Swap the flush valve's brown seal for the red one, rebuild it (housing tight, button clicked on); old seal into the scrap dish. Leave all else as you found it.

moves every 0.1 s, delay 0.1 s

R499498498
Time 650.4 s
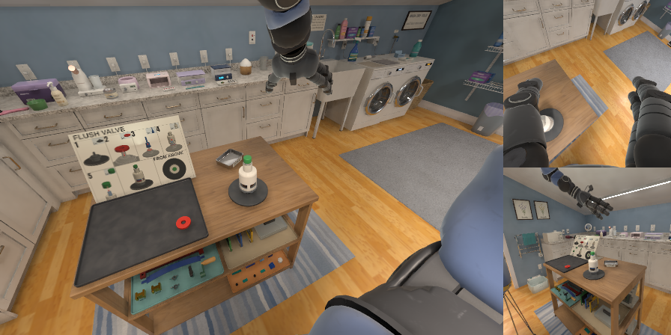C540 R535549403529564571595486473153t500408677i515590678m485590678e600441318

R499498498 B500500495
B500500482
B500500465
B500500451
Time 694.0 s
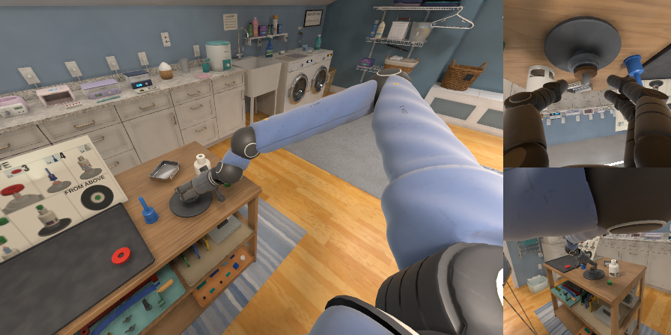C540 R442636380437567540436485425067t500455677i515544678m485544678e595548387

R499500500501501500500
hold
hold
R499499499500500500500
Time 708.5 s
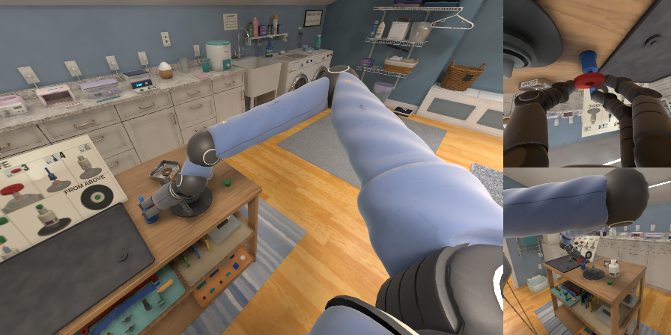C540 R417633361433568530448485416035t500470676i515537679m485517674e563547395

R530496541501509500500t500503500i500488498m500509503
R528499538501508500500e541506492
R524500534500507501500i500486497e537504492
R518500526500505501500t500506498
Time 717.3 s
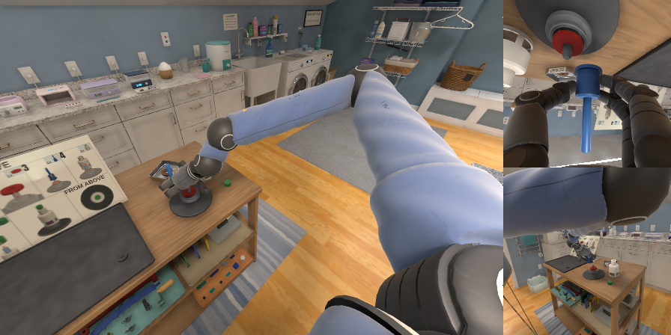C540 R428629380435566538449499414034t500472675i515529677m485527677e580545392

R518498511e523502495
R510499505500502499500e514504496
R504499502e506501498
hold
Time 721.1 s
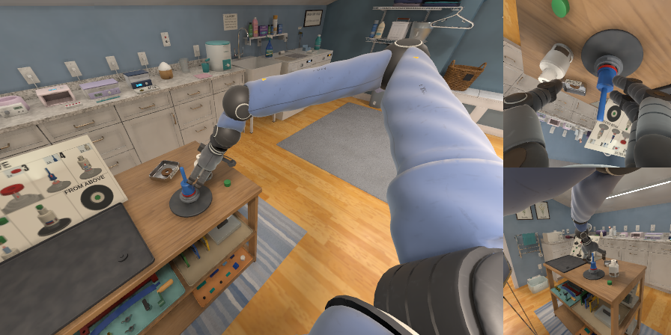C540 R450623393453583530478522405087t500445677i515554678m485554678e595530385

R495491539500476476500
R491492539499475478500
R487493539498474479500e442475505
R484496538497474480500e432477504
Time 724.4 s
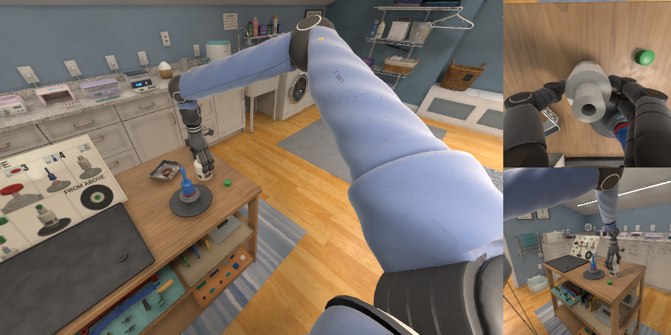C540 R441643424500600501565500424066t500456676i515544678m485544678e538520390

R499473494500481500500
R498468492500473500500
R498464490500468500500e497471490
R498463489500465500500e497468488
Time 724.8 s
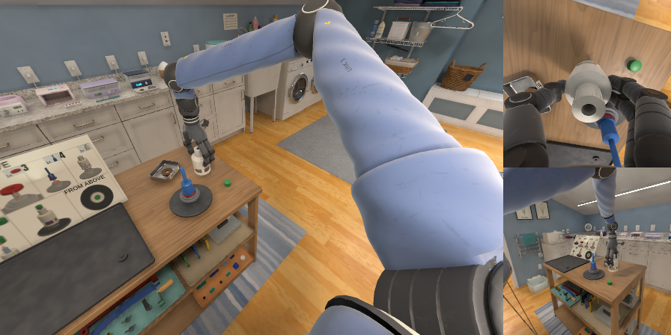C540 R441631422500600501585501447066t500456676i515544678m485544678e539511387

R497464486500465499500
R497464485500465499500
R497464484499465499500
R497465483499465500500
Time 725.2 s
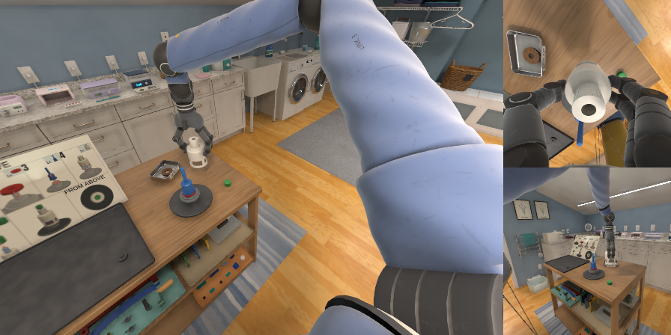C540 R440616417500600501600500497066t500456676i515544678m485544678e539497382

R497467482500466500500
R497468480500466499500
R496469477500465499500e496472483
R495472474499465500500e496473483
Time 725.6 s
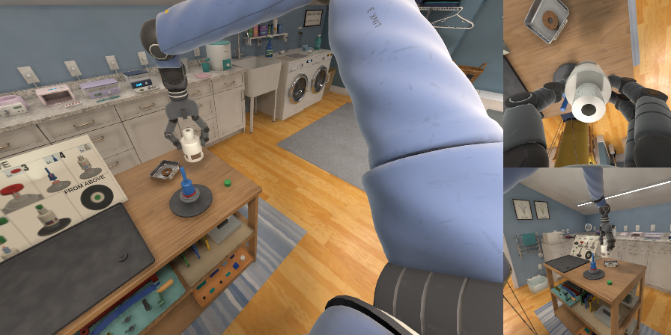C540 R439603409500600501588500547066t500456676i515544678m485544678e539485375

R494475471499465500500
R494482469500465499500
R495488467500466499500
R494495468499469500500
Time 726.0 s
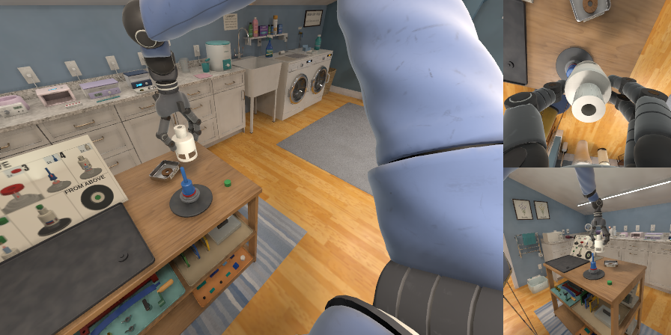C540 R436594397500600501552499585066t500456676i515544678m485544678e538473368

R495500471499473500500
R496503478499480500500
R497501485500486501500
R498499492500493501500
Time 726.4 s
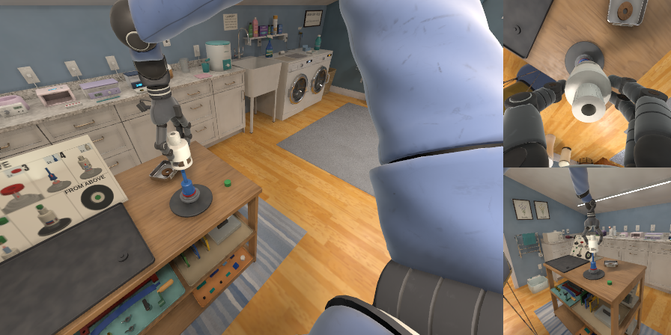C540 R435595387500600501519499598066t500456676i515544678m485544678e537469365

hold
R500499498
hold
hold
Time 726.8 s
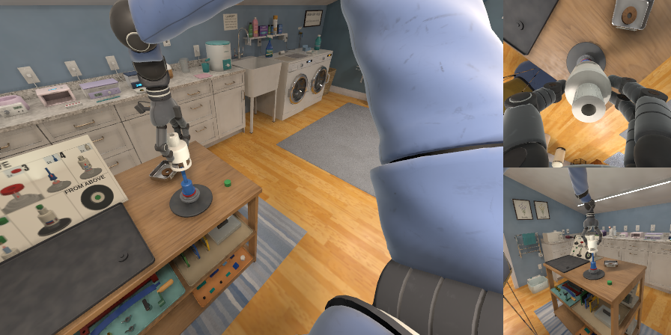C540 R435595386499600501515499599066t500456676i515544678m485544678e537468364

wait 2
R500509497
R500521496
R499534496e492517512
R499539497
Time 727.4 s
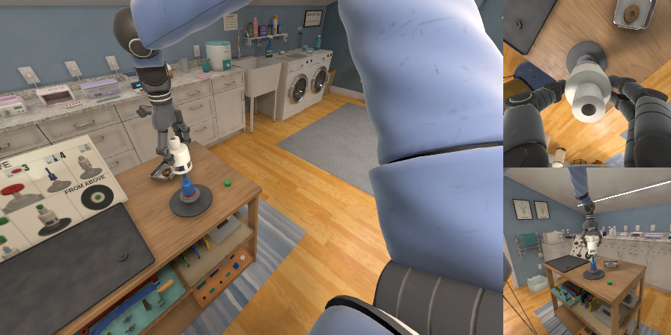C540 R435599385499600501515500599066t500456676i515544678m485544678e537471366

R499538497
R500532498
R500525498
R500519498
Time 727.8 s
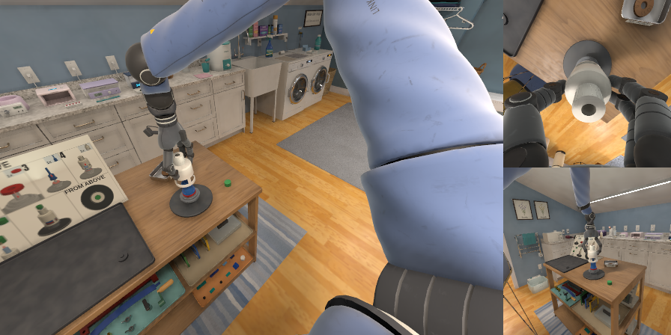C540 R435616384499600500515500599066t500456676i515544678m485544678e533479371

R500518498
R500519499
R500520499
R500519498
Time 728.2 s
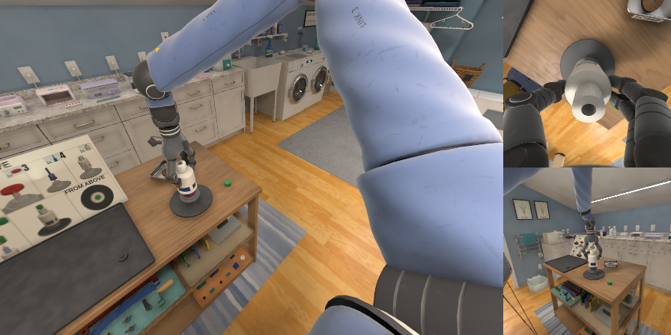C540 R435625384499600501515500599066t500456676i515544678m485544678e531484374

R499515498
R499511498
hold
R500500498i500473494
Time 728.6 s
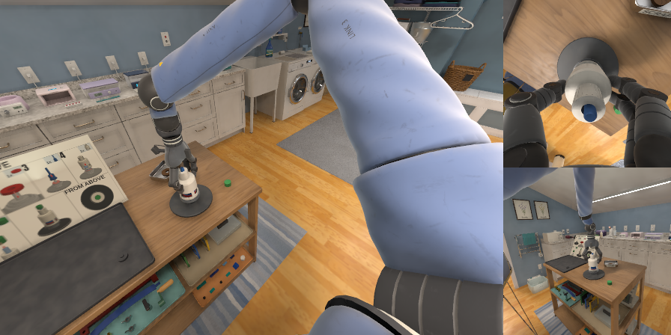C540 R435632384499600501515499599066t500456676i515544678m485544678e529489377

hold
hold
R499500498500513500500e499504502
R499500498500528500500
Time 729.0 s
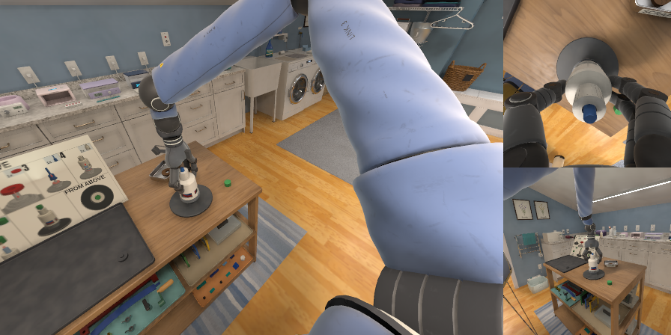C540 R435632384499600501517500599066t500456676i515544678m485544678e530489377

R499500498500540500500
R499500498500548500500
R500500498500551499500e502517509
R500500498500551499500
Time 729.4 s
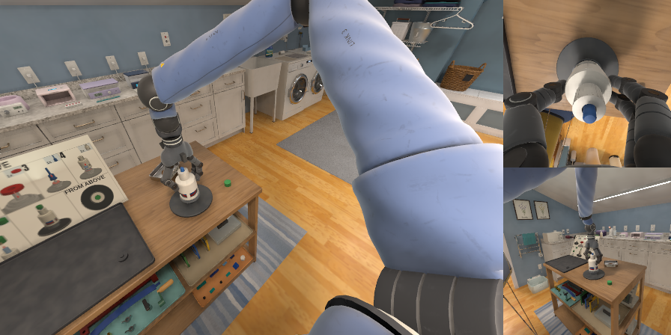C540 R434633385499600501571500571066t500456676i515544678m485544678e531494380

R500500498501551499500
R500500498501552500500
R500500497500552500500e502518508
R500500497500552499500
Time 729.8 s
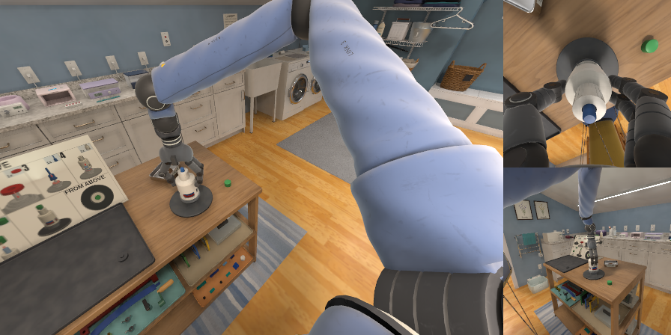C540 R434633385500600501600500503066t500456676i515544678m485544678e533501383

R500500497500551499500
R500500497500551499500e502518507
R501500497500552499500
R500500496500552499500e502517506
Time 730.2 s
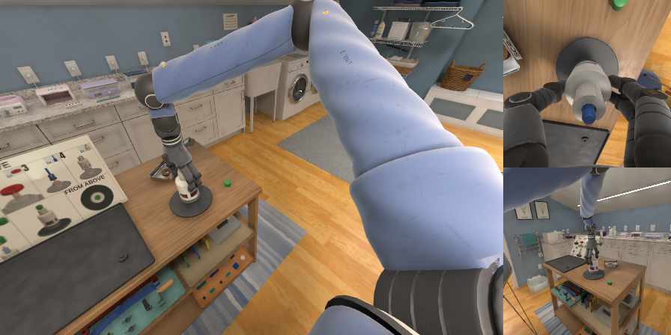C540 R434633385501600500574499433066t500456676i515544678m485544678e534507385

R500500496500551499500e503516506
R500500497500550499500e503517506
R500500497500549500500
R500500497500549500500e504518506
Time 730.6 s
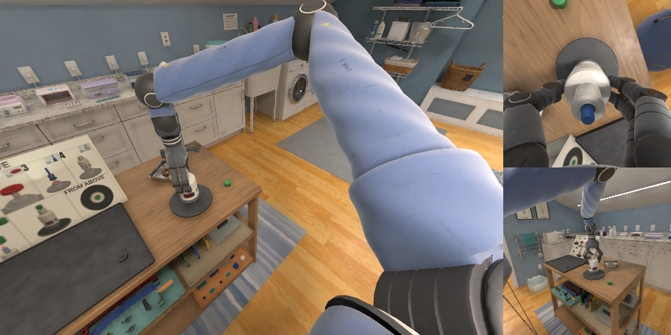C540 R434633385501600500509500400066t500455676i515543678m485543678e536513388

R500500497499549500500
R500500496499549499500e503516505
R500500496500549499500e503514504
R500500496500549500500e504514504
